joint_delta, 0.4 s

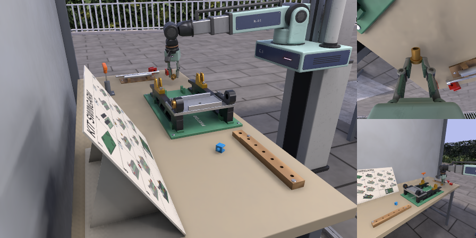R joints 13 85 66 66 -10 -88 -72, 603 -170 858, -9 -16 -98, 86 -51 0, 25. Torso joints 642. Base. Camera 1015 1127 1237, -28 -86 -43, -95 33 -3

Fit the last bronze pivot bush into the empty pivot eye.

R448577485485518418623476 B500500500
